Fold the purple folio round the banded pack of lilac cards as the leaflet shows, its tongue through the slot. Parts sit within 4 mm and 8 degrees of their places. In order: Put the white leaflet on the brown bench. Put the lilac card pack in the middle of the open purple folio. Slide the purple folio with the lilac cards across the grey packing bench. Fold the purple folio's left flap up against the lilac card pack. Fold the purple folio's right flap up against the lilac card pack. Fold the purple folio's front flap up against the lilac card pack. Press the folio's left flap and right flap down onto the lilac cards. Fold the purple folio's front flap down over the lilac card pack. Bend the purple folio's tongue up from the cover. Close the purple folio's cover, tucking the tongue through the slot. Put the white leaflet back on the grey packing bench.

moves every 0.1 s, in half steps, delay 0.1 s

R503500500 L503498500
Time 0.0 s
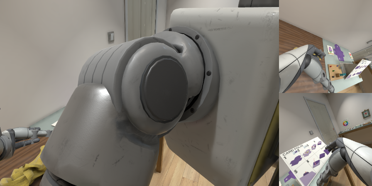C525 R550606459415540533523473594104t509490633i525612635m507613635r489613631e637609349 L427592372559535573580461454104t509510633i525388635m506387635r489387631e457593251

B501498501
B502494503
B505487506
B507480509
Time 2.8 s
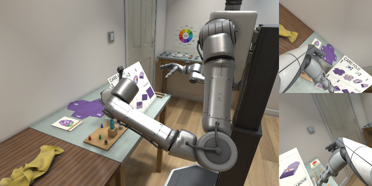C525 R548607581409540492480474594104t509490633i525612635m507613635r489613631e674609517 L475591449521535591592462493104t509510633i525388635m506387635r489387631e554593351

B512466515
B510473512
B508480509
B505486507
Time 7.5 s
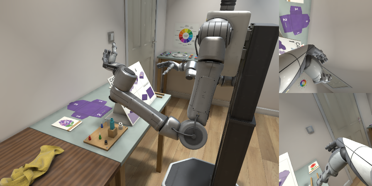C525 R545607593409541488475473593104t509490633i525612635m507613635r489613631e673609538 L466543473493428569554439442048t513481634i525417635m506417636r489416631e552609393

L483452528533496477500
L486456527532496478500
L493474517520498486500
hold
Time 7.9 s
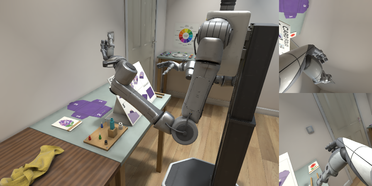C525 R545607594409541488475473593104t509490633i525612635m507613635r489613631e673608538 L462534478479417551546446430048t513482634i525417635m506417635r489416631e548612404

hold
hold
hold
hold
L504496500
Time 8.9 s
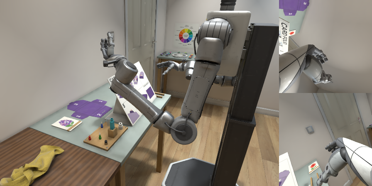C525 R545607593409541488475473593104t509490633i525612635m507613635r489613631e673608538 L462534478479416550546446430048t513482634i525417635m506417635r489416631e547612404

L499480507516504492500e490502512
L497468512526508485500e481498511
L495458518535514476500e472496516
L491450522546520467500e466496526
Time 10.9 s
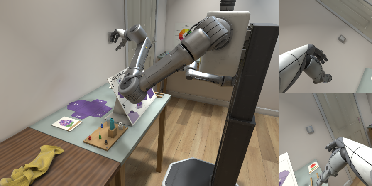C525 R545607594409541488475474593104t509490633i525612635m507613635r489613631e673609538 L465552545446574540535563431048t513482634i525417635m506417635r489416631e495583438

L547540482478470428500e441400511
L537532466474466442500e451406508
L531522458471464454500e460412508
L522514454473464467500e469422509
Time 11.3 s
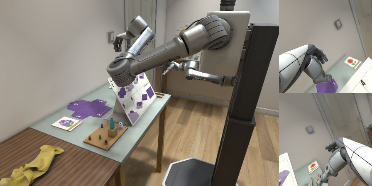C525 R545607594409540488475474593104t509490633i525612635m507613635r489613631e674609538 L476563541489598518576521438048t513482634i525417635m506417635r489416631e483563440

L516508455475466476500e476438505
L511504459481472485500e484450503
L508500470484478490500e487462502
L506498479488486494500e491472504
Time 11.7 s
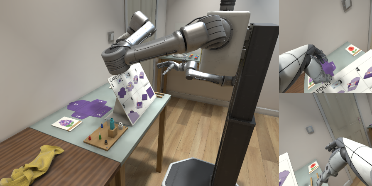C525 R545607594409540488475474593104t509490633i525612635m507613635r489613631e674608538 L480565532502600502589500455048t513482634i525417635m506417635r489416631e478550441

L504498489e495484504
hold
L501498497500500500500
hold
hold
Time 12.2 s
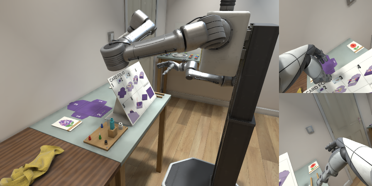C525 R545607594409541488475474593104t509490633i525612635m507613635r489613631e674609538 L480565530503600498591496459048t513482634i525417635m506417635r489416631e477546441

hold
L504518498t501497500i500502500m500502500r500502500e499494494
L504540498t501494500i500505500m500505500r500505500e497490479
L505562497t502491500i500508500m500509500r500509500e496486473
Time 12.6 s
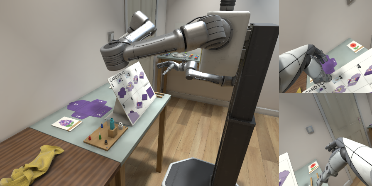C525 R545607594409540488475474593104t509490633i525612635m507613635r489613631e674609538 L480568530503600498591496460046t513480634i525418635m506418635r489417631e477546440

L505576496t502489500i500510500m500510500r500510500e500504473
L508578494t500496499i500502500m500501500r500506500e506526481
L508570494t501485496i499508498m500504498r500505500e511538486
L511554495t500499500i500502500m500503500r500502500
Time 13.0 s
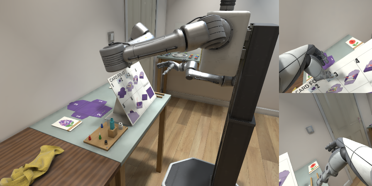C525 R545607594409541488475474593104t509490633i525612635m507613635r489613631e674608538 L481583529503600498591496459029t515471634i525426635m506426635r489427631e477547436

L509538496t500499500i500502500m500501500r500502500
L507520497t500489497i500507498m500504499
Lt500501501i500501500m500501500
Lt500496499i500503500m500502500
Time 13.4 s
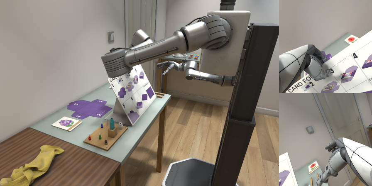C525 R545607594409541488475474593104t509490633i525612635m507613635r489613631e674608538 L482590529503600498591496460015t517462632i524433634m506429634r489430631e479552434

Lt500488496i499507498m500505499
Lt499503501i500498501m500499501
Lt499508502m500500501
Lt497513503i501494502m500498501
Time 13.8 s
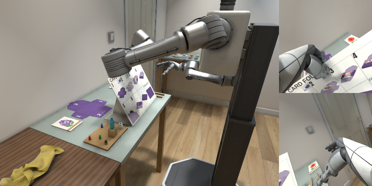C525 R545607594409541488475474593104t509490633i525612635m507613635r489613631e674608538 L483590529503600498591496459010t517459632i524435634m506431635r489430631e479552434

L501498497t499506501
hold
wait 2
Lt501497500i500503500m500503500r500504500
Lt501495500i500505500m500505500r500505500
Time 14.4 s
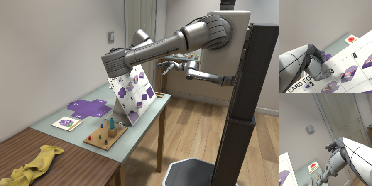C525 R545607594409541488475474593104t509490633i525612635m507613635r489613631e674608538 L482590528503600499591496459022t515469634i525431635m506431635r489430631e479552434

Lr500505500
Lt501496500i500505500m500505500r500505500
Lt501497500i500505500m500505500r500505500
Lt501497500i500505500m500505500r500505500
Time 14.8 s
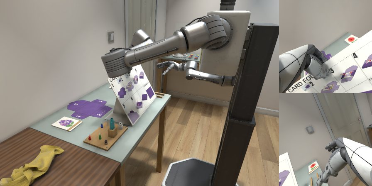C525 R545607594409541488475474593104t509490633i525612635m507613635r489613631e674608538 L482590528503600498591496459010t516463634i525437635m506437635r489436631e479552434

Lt501497500i500505500m500505500r500503500
L502498499t501497500i500506500m500505500r500500499
Lt501497501m500505500r500499500
Lt500498499i499503498m500501499r500501500
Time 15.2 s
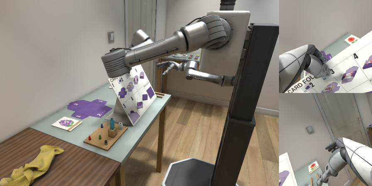C525 R545607594409541488475474593104t509490633i525612635m507613635r489613631e674608538 L482590529503600498591496459003t517461634i525441636m506442636r489439631e479552434

Lt501489496i498506497m500501499r500501500
Lt502481492i498510495m500503497r500503499
Lt502481492i498510496m500505497r500503499
Lt502482493i498511496
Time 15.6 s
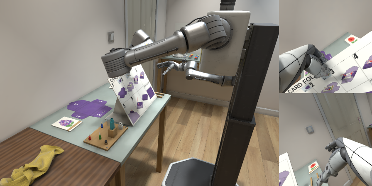C525 R545607594409541488475474593104t509490633i525612635m507613635r489613631e674608538 L482590529503600498591496459000t517459633i525443635m507442635r489440631e479552434

Lt501483494
Lt501483494m499505498
Lt501483494
L509494496t501483494
L520488490t501483494
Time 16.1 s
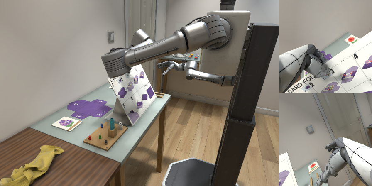C525 R545607594409541488475474593104t509490633i525612635m507613635r489613631e674608538 L482589529504600498591496460000t517459634i525443635m506443635r489440631e479552434

L531482485t501482494
L534478483t501483493
L534470483t501483493e495486503
L534458483t501483493r500502499e487456504
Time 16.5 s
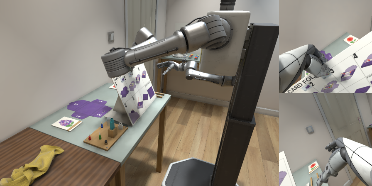C525 R545607594409540488475474593104t509490633i525612635m507613635r489613631e674608538 L488586526503600499591496459000t517458634i525444635m506443635r489441631e478552434

L536436483t501482493m500506497e477410507
L539408483t501482494e472368507
L533388486t501482494e478336504
L521380492t501482493e489340501
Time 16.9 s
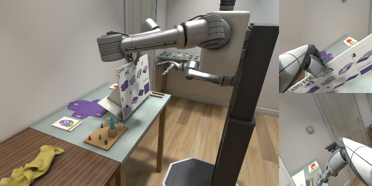C525 R545607594409540488475474593104t509490633i525612635m507613635r489613631e674608538 L495572523503600499591497459000t517458634i525444635m506443635r489442630e475536435

L503382488t501482493e499378485
L487388473t501482493e505412460
L468416447t501482493e511440426
L449450422500502500500t501482493
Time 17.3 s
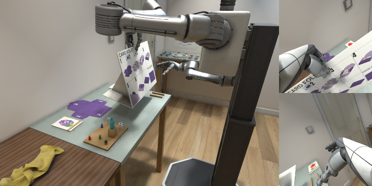C525 R545607594409540488475474593104t509490633i525612635m507613635r489613631e674608538 L495550519503600499591497459000t517458634i525444635m506443635r489442631e474511432

L439480407t500482493e516536381
Re499500503 L436494400500502500500t500482493e517602394
L436500400t500482493e525594397
L434500401498502501500t500482493e542542386
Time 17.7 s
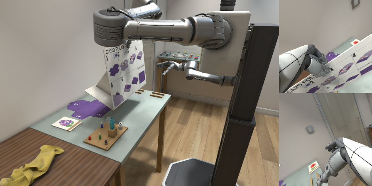C525 R545606593409540488475474593104t509490633i525612635m507613635r489613631e674608539 L482546500504600499591496458000t517458634i525444635m506443635r489442630e477516410

L437498402t500482493
L439496403t500482493
L439496403t500482493e563494396
L438496404500502500500t500482493
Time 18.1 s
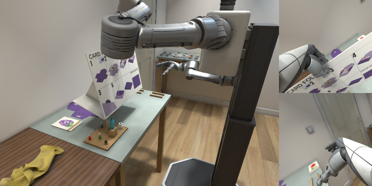C525 R545606593409540488475473593104t509490633i525612635m507613635r489613631e674608538 L469546480503600499590496457000t517458634i525444635m506443635r489442630e488520386

L436498404t500482493
L436496404499502503500t500482493
L439496403499502503500t500482493
L445496400t500482493
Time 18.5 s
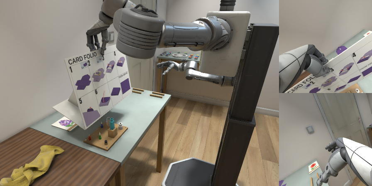C525 R545606593409541488475473593104t509490633i525612635m507613635r489613631e674609539 L455547460503600499589496455000t517458634i525444635m506443635r489442630e502515368

L450496397t500482493r500500501
L459496393500502500500t500482493
L467496391t500482493
L474494391t500482493m500505498r500503499
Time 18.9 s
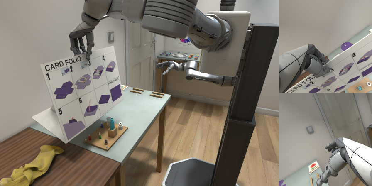C525 R545606593409541488475473593104t509490633i525612635m507613635r489613631e674609539 L445547439504600499589496454000t517458634i525444635m506443635r489442631e518503358

L474494388499502503500t500482493
L476494387t499482493
L474496388t499482493
L474496388500502500500t499482493
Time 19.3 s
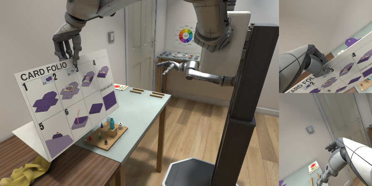C525 R545606593409540488475473593104t509490633i525612635m507613635r489613631e674609539 L439547415503600499588497453000t517458634i525444635m507443635r489443631e532484357

L474496388t499482493
L474494388498502501500t499482493
L474496388t499482493
L476494387498502501500t499482492
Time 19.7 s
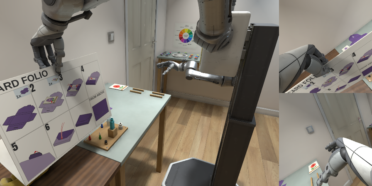C525 R545606593409541488475473593104t509490633i525612635m507613635r489613631e674609539 L433547392503600499588497452000t517458634i525444635m507443635r489443631e536480357

L477498389t499482492
L480502390t499482493
L491524400497502499500t499482493
L511554421t499482493
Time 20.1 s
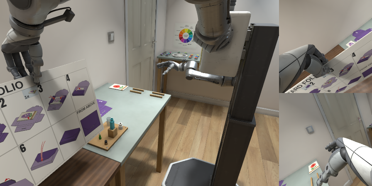C525 R545606593409541488475473593104t509490633i525612635m507613635r489613631e674609539 L427547369503600499587497451000t517458634i525444635m507443635r489443631e534484356

L531580445t499482493
L545592465t499482493
L547594477t499482493r500501500
L539592488t499481493
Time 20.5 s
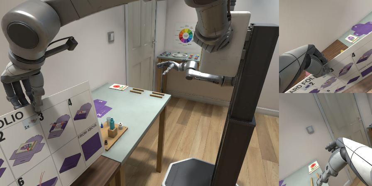C525 R545606593409541488475473593104t509490633i525612635m507613635r489613631e674609539 L433565358503600498587497450000t517458634i525444635m507444635r489443631e533485355

L523580493t499482493
L512562497t499482492r500502499
L495542504498500496500t499482492r500503499
L477530516494500492500t499482492
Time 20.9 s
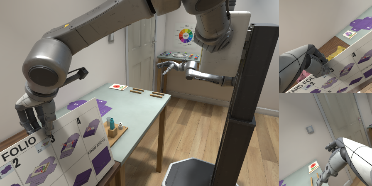C525 R544606593409541488475473593104t509490633i525612635m507613635r489613631e674609539 L437581356503600498587496450000t517458634i525444635m507443635r489443631e532488355

L460522524490500485500t499482493r500502499
L453526527488500479500t498482493
L452528525488498479500t498482493
L456528524489498481500t498482493
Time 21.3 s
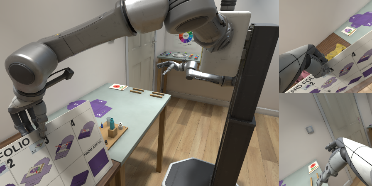C525 R545607594409541488475474593104t509490633i525612635m507613635r489613631e674609539 L428585361514599492585484451000t517458633i525444635m507444635r489443631e524499355

L463526520489500483500t498483493
L470526517490500485500t498483493
L480520510492500488500t498483493
L494510505t498483493
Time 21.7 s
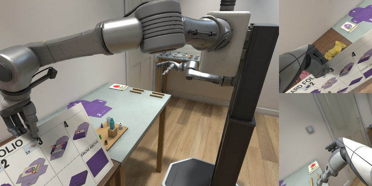C525 R545607593409541488475473593104t509490633i525612635m507613635r489613631e674609539 L421590364526596486583471453000t517457633i525443635m507443635r489443631e513512359

Lt498482493
Lt498482493
L503500501t498482493
L503496501t498482493
Lt498482493
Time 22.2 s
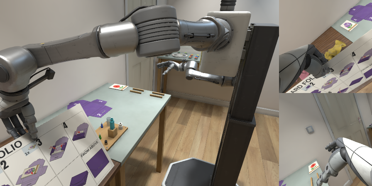C525 R545606593409541488475473593104t509490633i525612635m507613635r489613631e674609539 L420590364527595485583469453000t517458633i525444635m507444635r489443631e511514360

Lt498482493
Lt498482493
R503502501504496498500 L504498503t498489497i499506498m500503499r500501500
R504506498513486494500 Lt500498500i500501500m500501500r500501500
R504510494519476489500 Lt500501500i500499500m500499500r500499500
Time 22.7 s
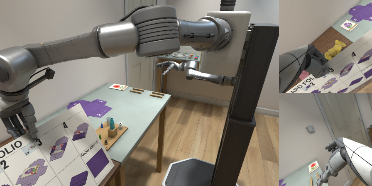C525 R545607593410542487473472592104t509490633i525612635m507613635r489613631e674608540 L420590365527595485583469453000t517458634i525444635m507444635r489443631e511514360

R499514489523472487500
R493514486524472486500 L501496502t500500499i500499499m500499499r500498500
R491512482525472488500 L496492502t500501500i500499500m500498500r500498500
R492512484525472488500 L489482505t499503500i500496500m500496500r500496500
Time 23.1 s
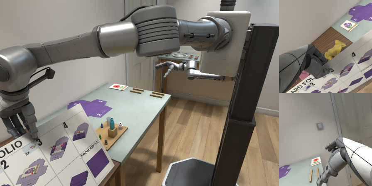C525 R544610590418553478454461580104t509490633i525612635m507613635r489613631e680603556 L420590365527595485583469453002t517460634i525442635m507442635r489442631e511514360

R492512484524472486500 L485468510t499508500i500490500m500490500r500491500
R489512487523472487500 L482454513t498513500i500487500m500488500r500491500
R489510487523470487500 L482446513t498514500i500486500m500487500r500490500
R489508487523470487500 L488444526t498512500i500488500m500488500r500489500
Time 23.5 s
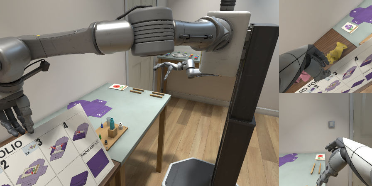C525 R542613587428564473436454561104t509490633i525612635m507613635r489613631e681596574 L416583367527595485583469453023t515470634i525431635m507431635r489433631e509515362

R489506486524472486500 L506452557t498510500i500489500m500488500r500489500
R487506486524472486500 L524464586498504501500t498510500i500489500m500488500r500488500
R485506487524472486500 L538474602498512505500t498511500i500489500m500488500r500487500
R485504487523472487500 L546484609497520508500t498511500i500489500m500489500r500486500
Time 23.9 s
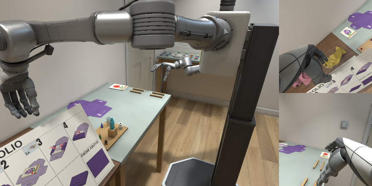C525 R539616583441576472421452538104t509490633i525612635m507613635r489613631e676587594 L417575379526595483582469452051t513484634i525417635m507416635r489419631e509511362

R483502488523472487500 L547490611498526510500t498512500i500489500m500489500r500486500
R482502486523472487500 L547492611497532512500t498511500i500488500m500489500r500488500
R480502487524470486500 L549492610497536512500t498511500i500489500m500489500r500489500
R480500485524470486500e418422582 L549492610497536512500t498511500i500489500m500489500r500489500
